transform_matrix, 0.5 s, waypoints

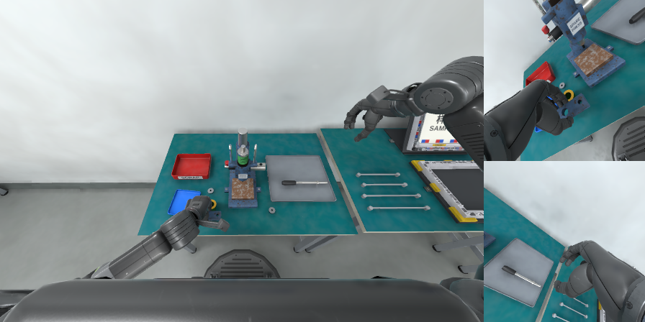R 441 -345 1107, 0 0 -100, 100 1 0, 40, tips 15 19 125, 24 74 126, 6 75 125, -10 40 66, -21 39 60. L 279 129 837, -1 0 -100, -100 2 1, 26, tips 15 -26 124, 20 -67 125, 4 -67 125, -12 -66 122, -27 -63 109. Base. Head 0 52. Camera 68 -1 1443, 61 0 -79, 0 -100 0
right matrix: -0.006 1.000 0.002 0.441 1.000 0.006 0.001 -0.345 0.001 0.002 -1.000 1.107; gripper: 0.040; thumb: 0.015 0.019 0.125; index: 0.024 0.074 0.126; middle: 0.006 0.075 0.125; ring: -0.010 0.040 0.066; little: -0.021 0.039 0.060
left matrix: -0.025 -1.000 -0.005 0.279 -1.000 0.025 -0.004 0.129 0.004 0.005 -1.000 0.837; gripper: 0.026; thumb: 0.015 -0.026 0.124; index: 0.020 -0.067 0.125; middle: 0.004 -0.067 0.125; ring: -0.012 -0.066 0.122; little: -0.027 -0.063 0.109
base: 0.000 0.000 0.000
head: -0.001 0.908

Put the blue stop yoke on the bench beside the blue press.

right matrix: -0.006 1.000 0.003 0.441 1.000 0.006 0.002 -0.346 0.002 0.003 -1.000 1.107; thumb: 0.015 0.020 0.124; index: 0.024 0.075 0.126
left matrix: -0.032 -0.999 -0.004 0.285 -0.999 0.032 -0.002 0.009 0.003 0.004 -1.000 0.809; gripper: 0.011; thumb: 0.016 -0.058 0.112; index: 0.020 -0.048 0.119; middle: 0.004 -0.058 0.122; ring: -0.012 -0.060 0.120
